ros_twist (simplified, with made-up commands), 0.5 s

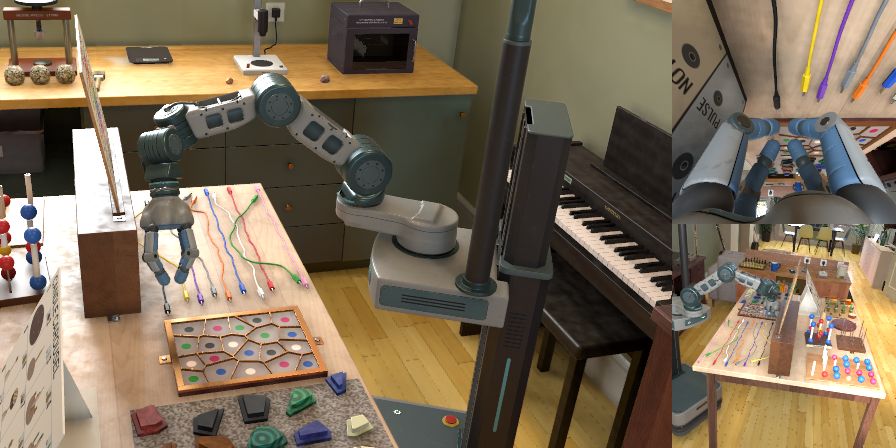R 547 352 78, -23 45 -86, -91 22 36, 22, tips 0 -21 158, 21 0 157, 0 20 157, -21 0 157. Base. Camera 38 1670 925, 12 -88 -45, -98 -17 7

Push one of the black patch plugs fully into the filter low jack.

twist: {linear: {x: -0.002, y: 0.005, z: -0.005}, angular: {x: 0.00, y: 0.00, z: 0.00}}
gripper: {position: 0.022}
thumb: {thumb_x: 0.000, thumb_y: 0.000, thumb_z: 0.000}
index: {index_x: 0.000, index_y: 0.000, index_z: 0.000}
middle: {middle_x: 0.000, middle_y: 0.000, middle_z: 0.000}
ring: {ring_x: 0.000, ring_y: 0.000, ring_z: 0.000}
cmd_vel: {linear: {x: 0.000, y: 0.000}, angular: {z: 0.000}}
